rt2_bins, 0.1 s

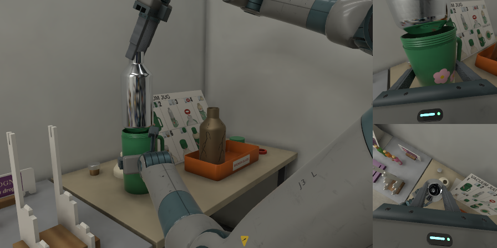R 697 -242 415, 44 0 -90, -1 -100 0, 44. L 705 -259 91, 59 -77 -24, -80 -61 0, 109. Camera 295 502 387, 31 -93 -21, -95 -31 0

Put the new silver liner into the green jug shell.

0 128 128 115 128 128 128 187 128 128 128 128 128 128 58
